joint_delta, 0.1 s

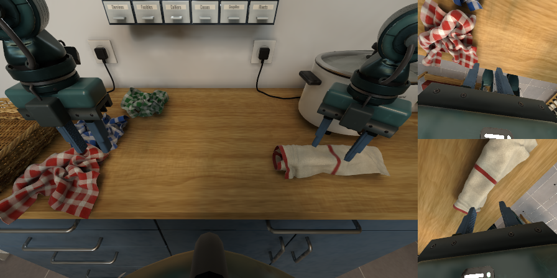R joints 126 62 -110 119 -71 92 -84, 376 -259 999, 1 0 -100, -65 -76 -1, 52. L joints 123 57 -99 122 -65 96 -114, 349 216 1031, 0 0 -100, 1 -100 0, 36. Torso joints 324. Base. Head 0 42. Camera 113 0 1259, 74 0 -67, 0 -100 0

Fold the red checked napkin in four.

R501495510514507503427496 L499500499501499499500500 T501 B500500500
